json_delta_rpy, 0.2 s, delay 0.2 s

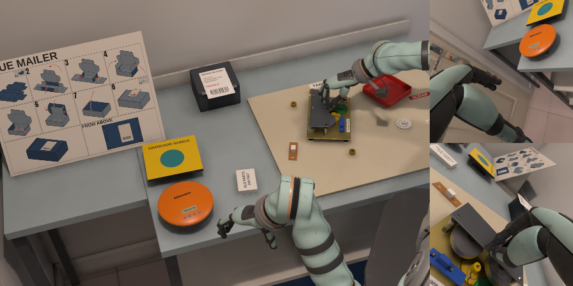R 384 -450 73, 22 6 -97, 94 27 23, 0, tips 13 35 103, 18 44 105, 1 44 105. L 392 102 194, 0 0 -100, -100 0 0, 81, tips 13 10 103, 18 -89 104, 3 -89 105. Base. Camera 83 775 1222, 33 -62 -71, -92 -39 -8

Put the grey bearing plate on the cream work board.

{"right": {"position": {"x": -0.2, "y": 0.8, "z": 2.7}}}
